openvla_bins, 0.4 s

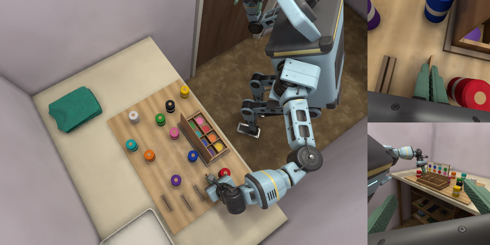R 305 -553 1057, -26 90 -35, -92 -34 -19, 110. L 116 250 974, -30 -12 95, 83 -52 20, 3. Base. Camera 1051, 1 -33 -94

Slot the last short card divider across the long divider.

128 128 128 128 128 128 255 128 124 117 128 128 128 0 128 128 128
